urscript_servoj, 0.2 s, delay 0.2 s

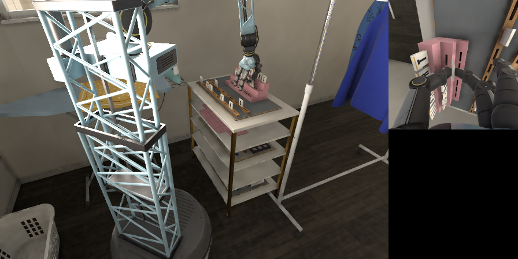R joints 33 60 12 97 -46 10 -122, 756 -302 148, 28 -9 -96, -71 66 -26, 1, tips 0 -14 175, 30 98 175, 0 10 178, -30 98 176. Torso joints 756. Base. Camera -605 -570 709, 73 37 -57, 43 -90 -4
servoj([0.5814, 1.0455, 0.2143, 1.6892, -0.8020, 0.1780, -2.1357])
rq_move(253)
set_thumb([0.000, -0.014, 0.175])
set_index([0.030, 0.098, 0.175])
set_middle([0.000, 0.010, 0.178])
set_ring([-0.030, 0.098, 0.176])
set_torso([0.756])
set_base([0.000, 0.000, 0.0000])

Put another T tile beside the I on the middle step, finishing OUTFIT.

servoj([0.5933, 1.0900, 0.2248, 1.6158, -0.8123, 0.1812, -2.1490])
rq_move(255)
set_thumb([0.000, -0.007, 0.173])
set_index([0.030, 0.097, 0.176])
set_middle([0.000, -0.001, 0.173])
set_base([0.000, 0.000, -0.0001])
